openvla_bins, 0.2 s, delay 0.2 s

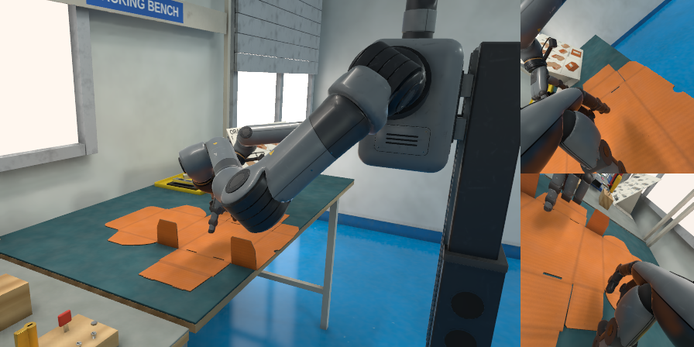R -127 90 1370, -7 97 21, -76 9 -64, 26, tips 17 17 108, 27 76 109, 6 44 75, -13 40 67. L -105 133 1113, -3 97 25, -42 22 -88, 66, tips 17 11 123, 28 -99 126, 6 -44 75, -13 -40 67. Base. Camera 1299, 4 -97 -24

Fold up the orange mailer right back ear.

129 142 135 123 126 133 71 128 128 128 128 128 128 128 128 128 128 128 128 127 151 135 128 128 128 174 128 128 128 128 128 128 128 128 128 128 128 128 128 128 128
